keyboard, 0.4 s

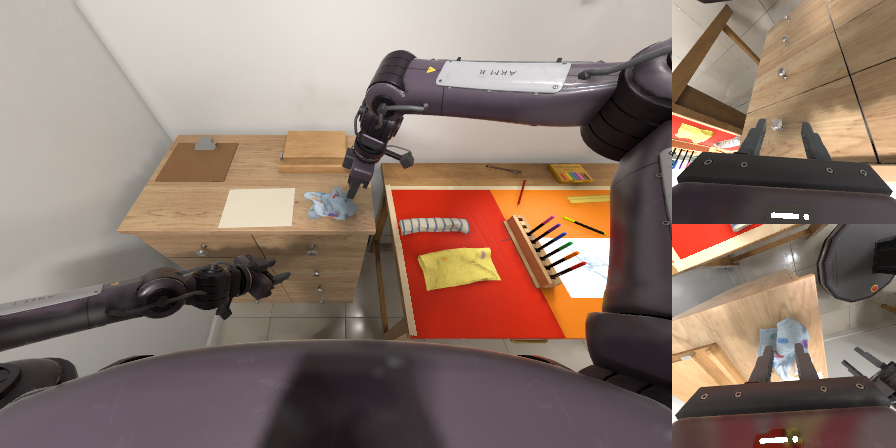R 44 447 413, -20 98 4, -20 0 -98, 30. L -161 594 244, 41 77 49, -77 0 64, 50. Base. Head 0 56. Camera 1440, 0 83 56, 100 0 0

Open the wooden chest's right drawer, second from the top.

R> f1 L> f15
